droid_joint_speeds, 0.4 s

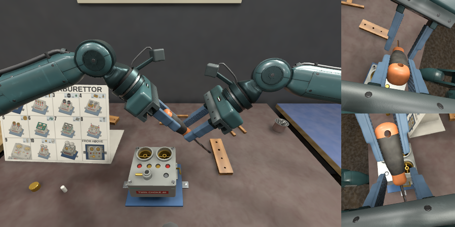R joints 101 51 -95 115 121 -50 -35, 408 -48 250, 1 72 -70, 100 0 1, 43. L joints 87 38 -72 112 105 -65 -6, 408 -6 277, 1 -67 -74, -98 -14 11, 31. Torso joints 378. Base. Head 0 37. Camera 116 0 521, 80 0 -60, 0 -100 0

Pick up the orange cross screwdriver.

[-0.04, 0.25, 0.11, -0.01, 0.13, -0.21, -0.21, 0.61, 0.00, 0.00, 0.00, 0.00, 0.00, 0.00, 0.00, 1.00, 0.000, 0.000, 0.000, 0.000, 0.00, 0.00]
